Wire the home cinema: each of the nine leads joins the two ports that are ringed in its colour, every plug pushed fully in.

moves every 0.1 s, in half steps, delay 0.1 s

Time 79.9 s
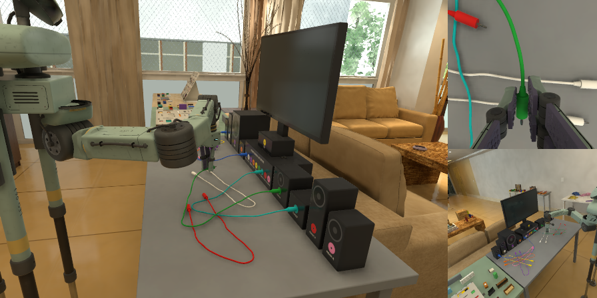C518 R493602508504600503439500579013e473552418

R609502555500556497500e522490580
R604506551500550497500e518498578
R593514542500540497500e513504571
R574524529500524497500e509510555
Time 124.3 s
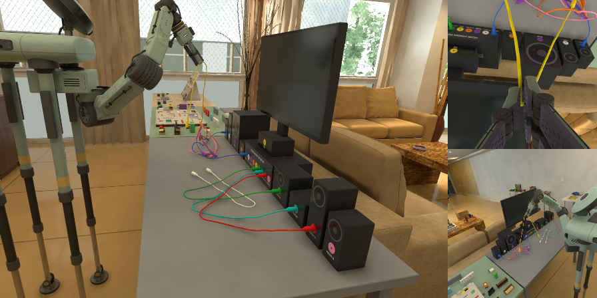C518 R469504573554582520465500594004e425516493

R488504392498504501500e428510418
R487504387498506501500e419510423
R487504387e419514430
R488504389500504503500e419516437
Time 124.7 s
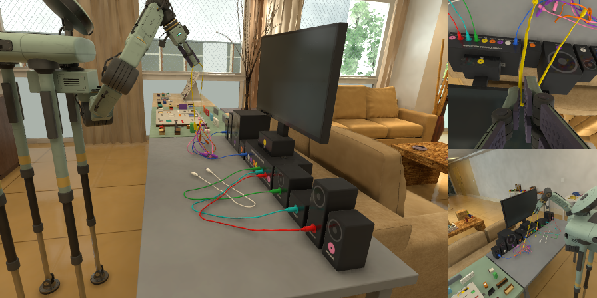C518 R466505549554582518468500595004e409519476

R488504392500506500500e423520446
R488504392500506500500e421518453
R488504392498504501500e422516462
R486504390498504501500e422512469
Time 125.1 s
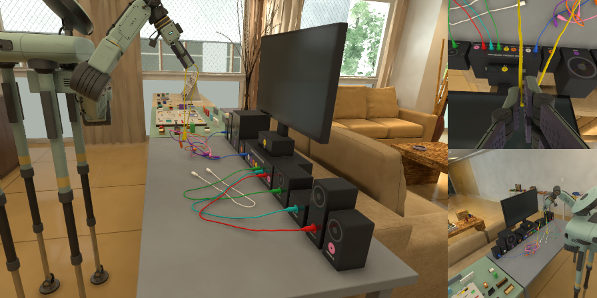C518 R464506528554582517471500596004e396522468

R488504389500506500500e424514472
R488502389500506500500e426510478
R488504389e431508485
R485508395498504501500e446512489
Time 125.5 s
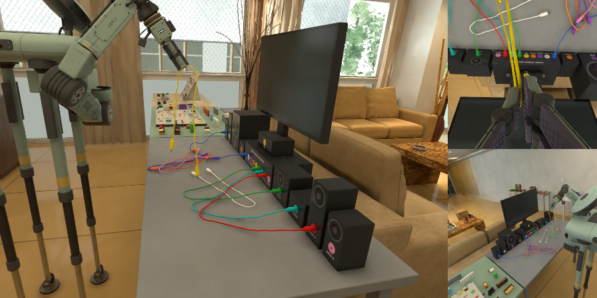C518 R461507501555582515474499597004e376526461

R481528421496506505500e445510492
R478552454497506510500e448512492
R477570509496502512500e465516492
R480576555496500515500e487514495
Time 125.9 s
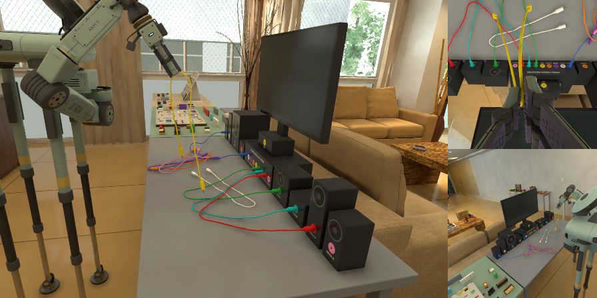C518 R456515487551585512477500597004e365529459

R481578574495500518500e498508497
R479580578495500518500e503504498
R481578577497500517500e507500500
R482580579499500516500e513500501
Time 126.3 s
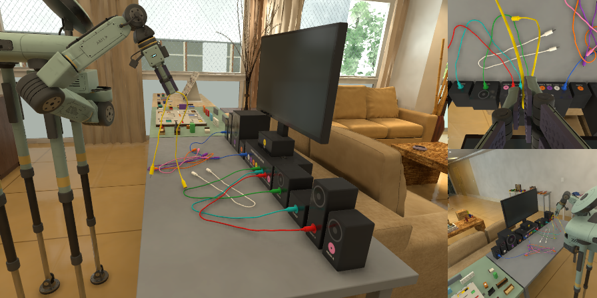C518 R452532502541591508477501597004e366530459

R479580578498500518500e518496502
R479578578497500517500e525490504
R481576577497498517500e538490505
R481576577497498517500e552498505
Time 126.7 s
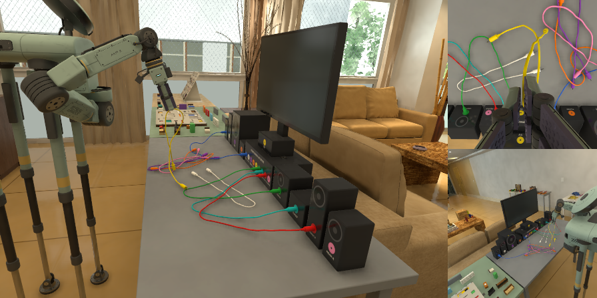C518 R448550519529595506478501597004e371528459

R480576580497500517500e557494509
R479574578499500516500e556482517
R479574578499500516500e563482520
R481576577497500517500e590506520
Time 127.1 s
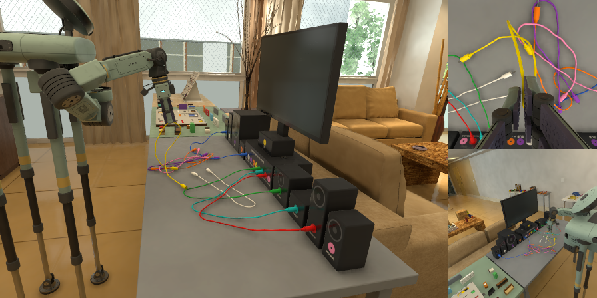C518 R444565535519598504477501597004e381526462

R482576579497500517500e603518525
R481574577499500513500e605532531
R479574581498500511500e604524540
R479572581499500508500e590504552
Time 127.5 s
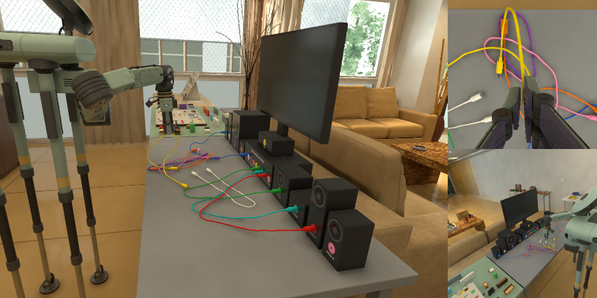C518 R439584554506600501478500597004e408530470

R480572583500500507500e593518557
R480572583501498504500e600542562
R481570581
R481568581501500502500
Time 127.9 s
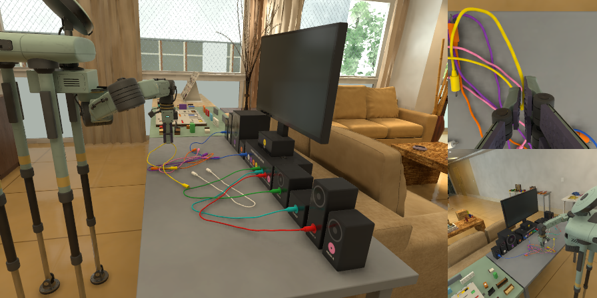C518 R435600572501600500477501597004e429535484

R482566579
R484560572
R489546557
R492528537e524506542
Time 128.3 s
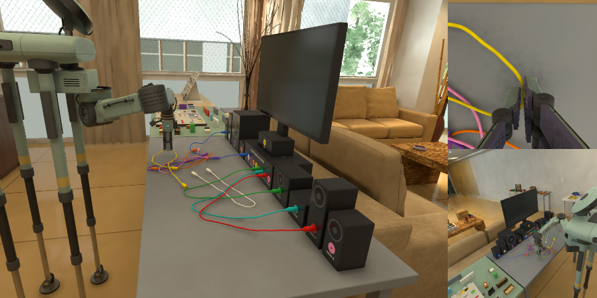C518 R431614588500600499477501597004e442539501

R495514518
hold
hold
hold
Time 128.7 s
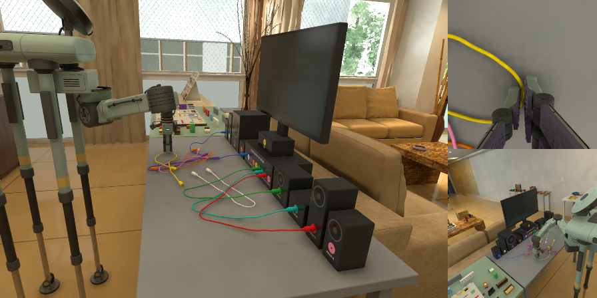C518 R430616592500600500477500597004e443539504

hold
R500500500500500500522
hold
hold
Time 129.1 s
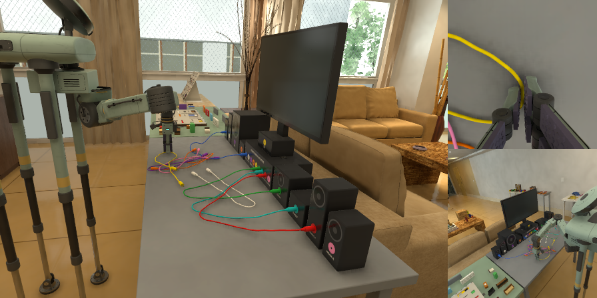C518 R430616592500600500477500597006e443539504

hold
hold
hold
R500490500
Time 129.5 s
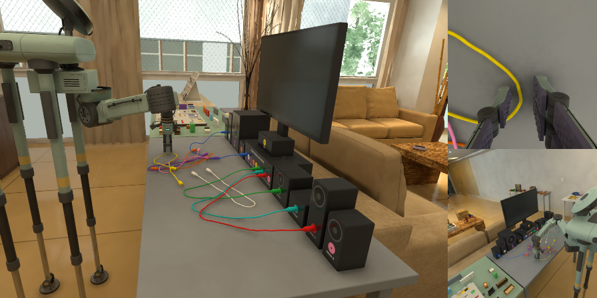C518 R430616592500600500477500597026e443539504

R500474500
R506454488499496498503
R514438468500486497500
R524440440502474496509
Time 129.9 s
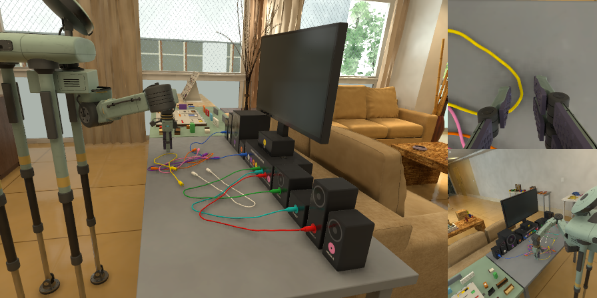C518 R431611591501600500476500597026e442537502

R533456408503460493500e427510395
R541470391503452490508e407526382
R540474386506450491500e393546382
R541474388506452491508e389554397
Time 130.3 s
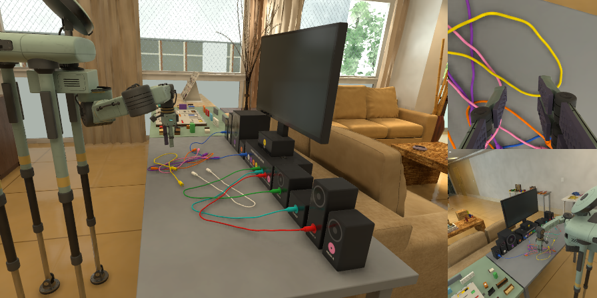C518 R438599570506600504447500585040e421541475

R545474386506450491500
R543474387504450492509
R543474384505450494500
R541474388508452494509
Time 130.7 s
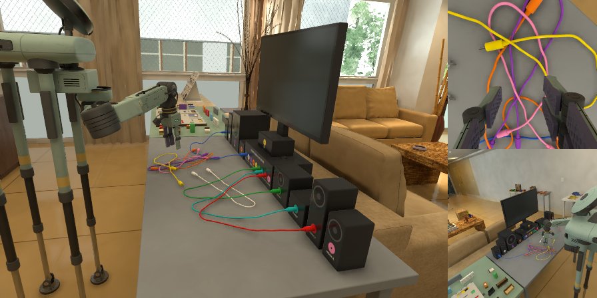C518 R447593545509599513420500559052e398556459

R541474388508452494500e435544477
R541474388507452495508
R541474388508452497500
R540476396508454497507
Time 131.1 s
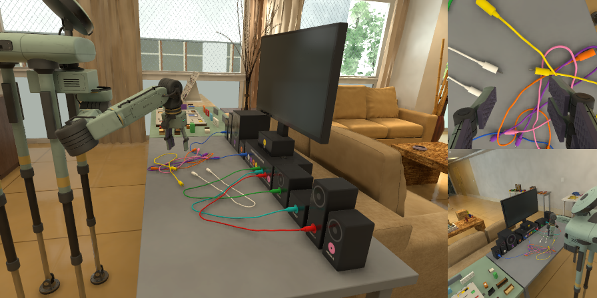C518 R455588523507597521405500531062e388563456

R536480404508458497500
R529482423506466498503
R522488448503476500500e468390493
R514494471500488500500e457366494
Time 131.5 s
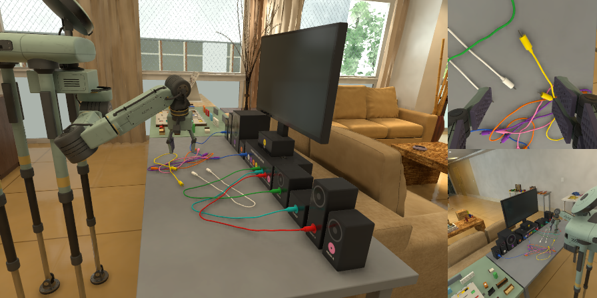C518 R463583502500595530400500498070e385559455

hold
R504504499500500500500
R503498500
hold
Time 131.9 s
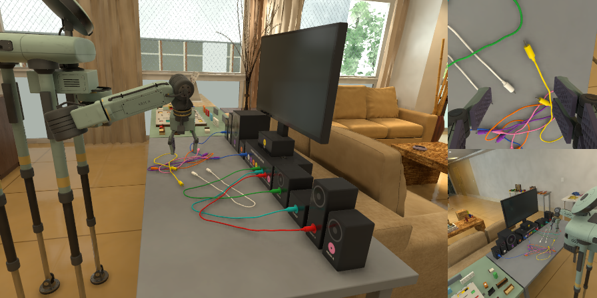C518 R464583499498595530400500495070e383551455

hold
R500504510500508500500
R496508522497520500496
R490512539496534501500
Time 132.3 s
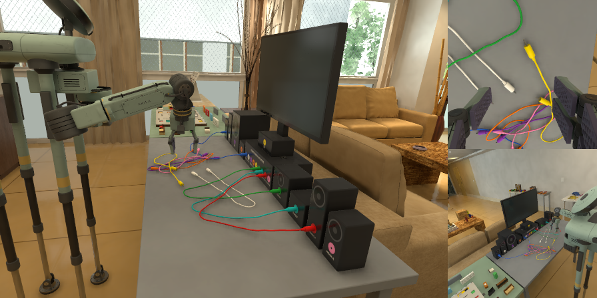C518 R464583500500596529400500499070e382551455

R487516551494546502491e480478499
R485518559494554502500e481470501
R484518565494560502495e485462503
R482520569494562502500e499458508
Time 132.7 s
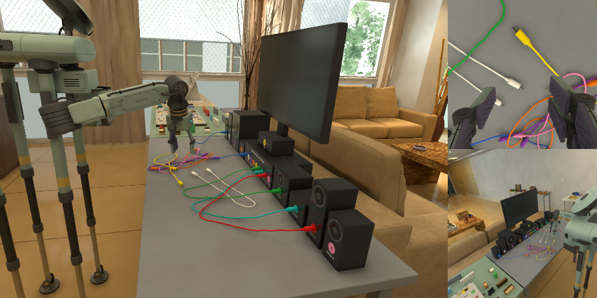C518 R461586510507597524404500529061e379547455

R482520569493562505495e508448511
R482520569495562506500
R482520569496564505495
R482520569496564505500e549462524
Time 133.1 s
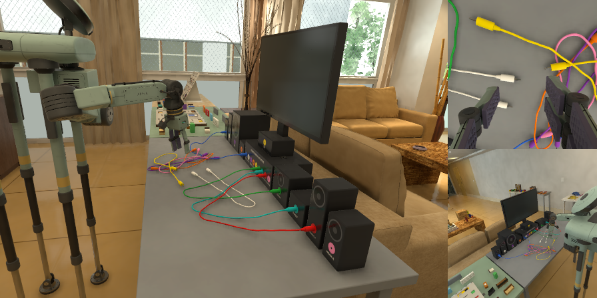C518 R458590525513598514428500569053e381536458

R481522570497564507494e563480524
R481522570497564507500e577502522
R481520567499562508494e582510526
R481520570500564507500e586516532
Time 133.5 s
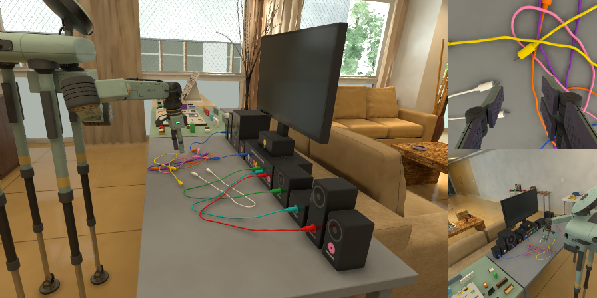C518 R454595540513599504467501594044e394531463

R482520569500564507494e585514538
R482520569501564509500e578500545
R481520570503564508495e578512548
R481520570503564508500e570512548
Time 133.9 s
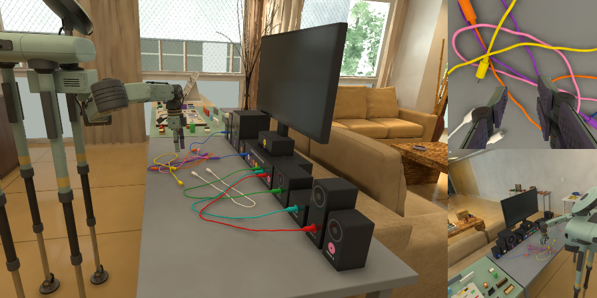C518 R450600555508600499514500599034e413532472

R482520571505564507496
R482520571503562505500
R480518573505562504500e553500555
R481516570505558504500e549504556
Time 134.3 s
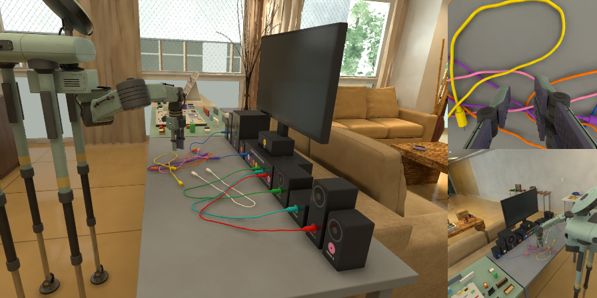C518 R445605573502600498563500578027e430532487

R483514563504550502500
R486510549503538500500
R490506531502524499500
R496502515500512500500
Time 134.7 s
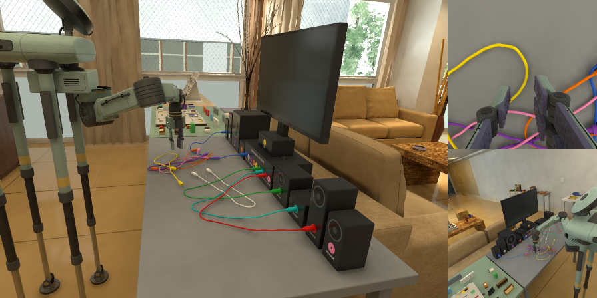C518 R441607585500600500585500553027e437531497

hold
hold
hold
R503514500
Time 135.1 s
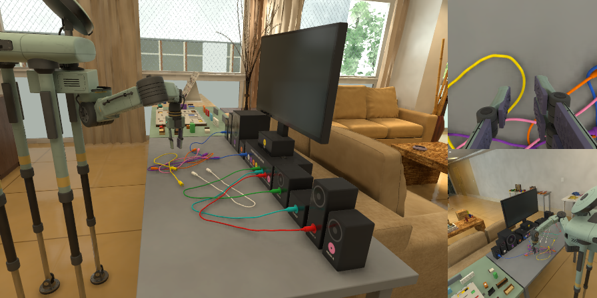C518 R441607586500600499587500550027e437531498

R503528500
R503540500
R501544502
R501536502
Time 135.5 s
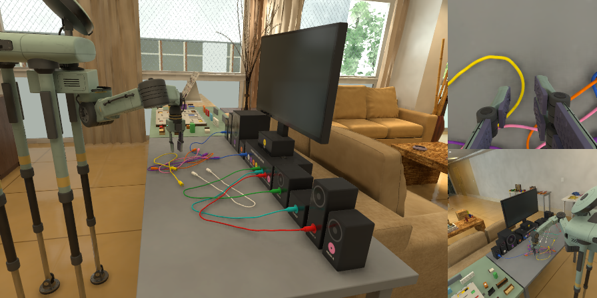C518 R442614586500600499586500550027e439535499

R500522500
R499510498
hold
hold
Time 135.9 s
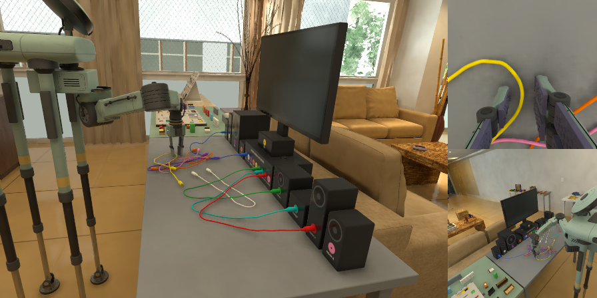C518 R442618587500600500586500550027e440536499

R500504500500500500490
R500504500500500500490
R500506500500500500490
R500506500500500500475
hold
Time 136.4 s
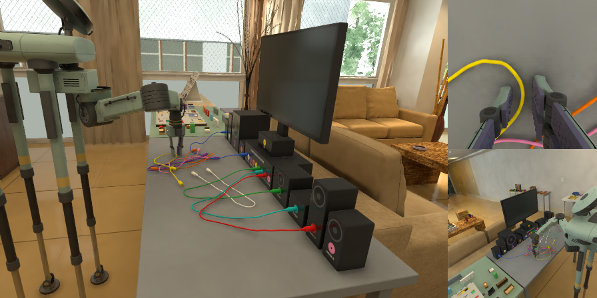C518 R442618587500600500586500550019e440536499

hold
hold
R500502500
hold
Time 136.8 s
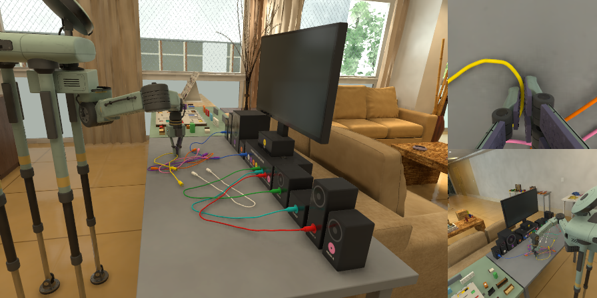C518 R442618587500600500586500550003e440537498

hold
hold
hold
R494484502500494500500e496486501
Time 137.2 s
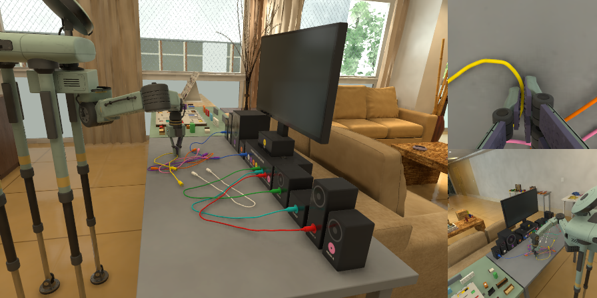C518 R442618587500600500586500550003e440537499

R488462504500484500500e493478500
R482434505500474500500e488470501
R477414509500466500500
R471400511500460500500e496490501
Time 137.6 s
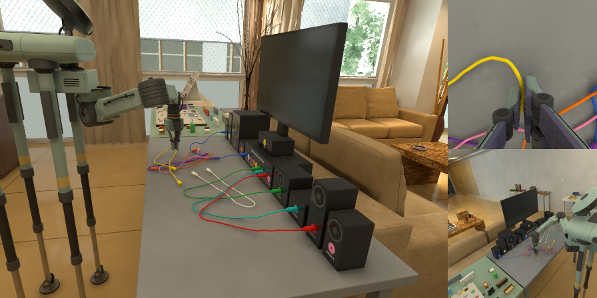C518 R439608588500600500578499562003e438533498

R471398511498458501500e507508507
R469396512498456501500
R465398517498454501500
R457406530498452501500
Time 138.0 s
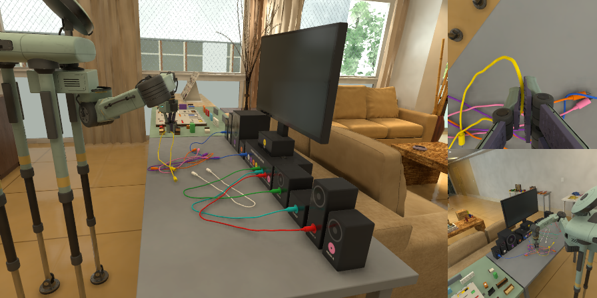C518 R431583591501600500551499586003e438529501

R450420547498450501500
R439442567498450501500
R435466578501454502500
R436490586501456502500
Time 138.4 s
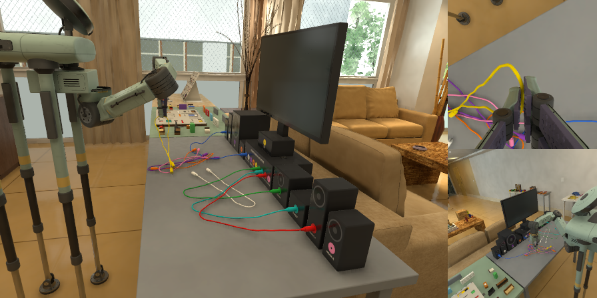C518 R419570604501600500517500598003e444524518

R441508590501460502500e533514624
R452530592500466500500e530530623
R464550588502472499500
R478566584503478500500
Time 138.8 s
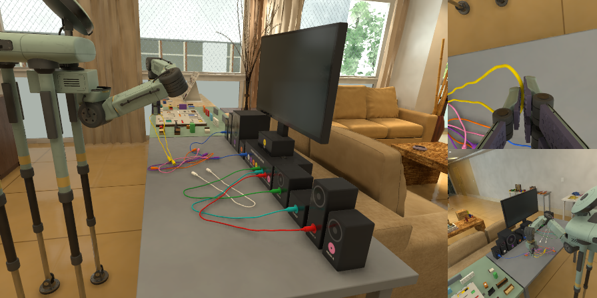C518 R409574621500600499493501600003e449526539

R490574576503482500500
R499582572503488500500
R501588570503490500500
R503586567502492499500e500538559
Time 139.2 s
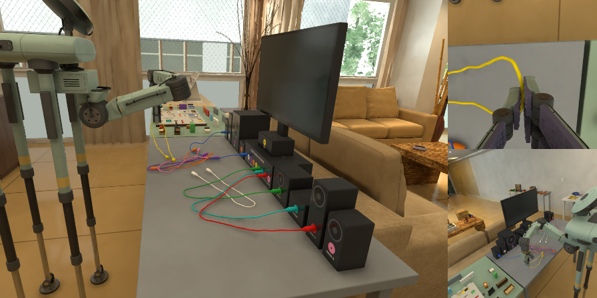C518 R407591637500600499481501598003e450533557

R505586567502494499500e497538558
R508584563e495540552
R510580556e495542545
R510560542e496536532
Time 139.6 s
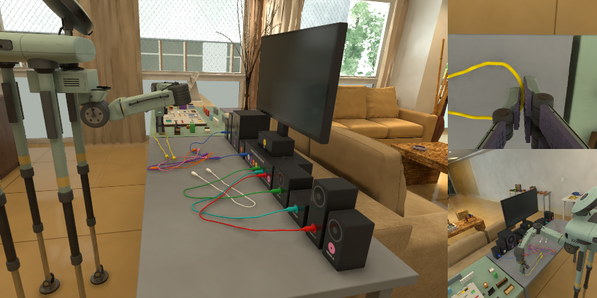C518 R407609651500600499477501597003e450542571

R505540528e497522519
R504520512
hold
hold
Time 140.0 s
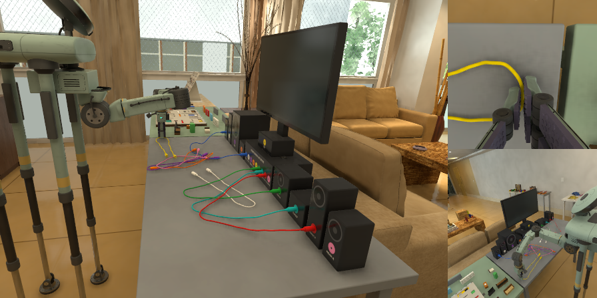C518 R409616657500600500477500597003e449547576

R500500500
R500500500500500500523
hold
hold
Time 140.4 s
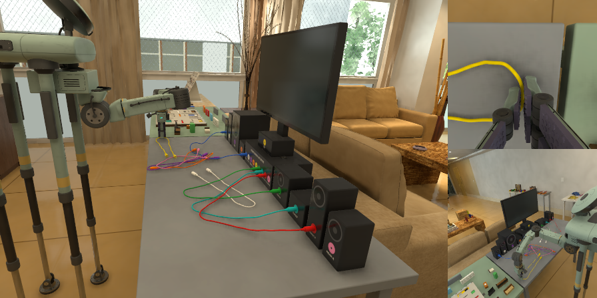C518 R409616656500600500477500597007e449547576

hold
hold
hold
R500498500
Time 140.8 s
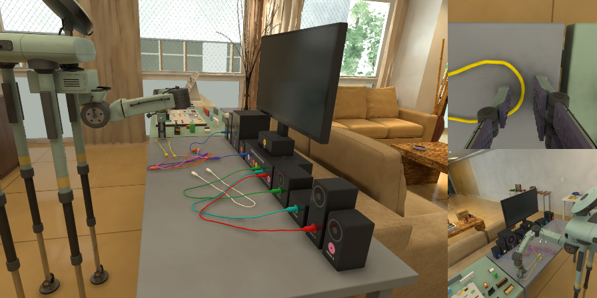C518 R409616656500600500477500597026e449547576

R500484500
R500470503500498500500
R497460507500484500500
R495458513500468500500
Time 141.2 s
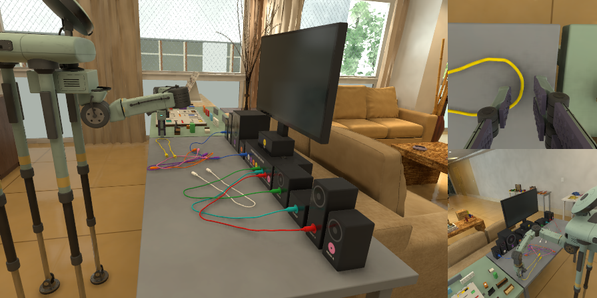C518 R408611657500600500473500596026e448545576

R494468519500454500500
R492482523500446500500e491496521
R490492524500442500500e490500524
R492498523500442500500e490506524
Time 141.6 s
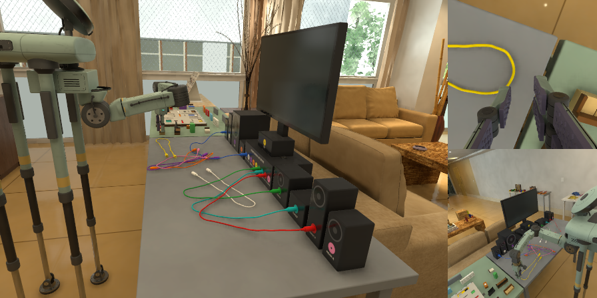C518 R407606661500600500443500582026e447545579

R492502523500442500500e490510524
R492502523500446500500
R492500520500452500500
R494502516500458500500
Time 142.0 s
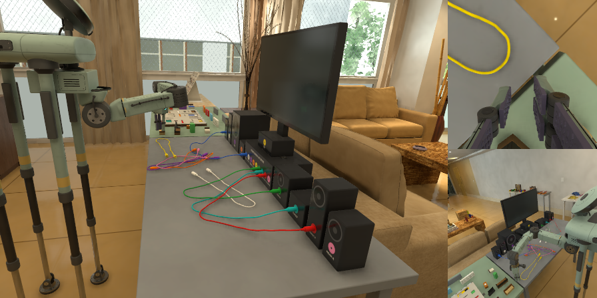C518 R405606667500600500412500548026e444547585

R494502512500470500500
R496502508502482499500
R500500503502490499500
hold
